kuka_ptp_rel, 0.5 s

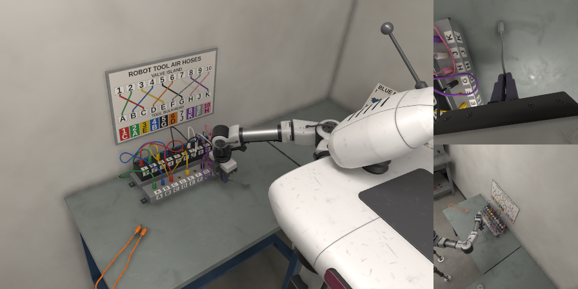R joints 50 106 -99 109 -85 84 137, 726 -9 97, 5 -17 -98, -98 -18 -2, 4. Torso joints 615. Base. Camera -145 543 1025, 69 -40 -60, -46 -88 6

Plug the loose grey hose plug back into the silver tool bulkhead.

PTP_REL {A1 -0.61, A2 -0.36, A3 -0.74, A4 0.07, A5 -0.61, A6 -0.29, A7 1.32}
GRIP(5.0)
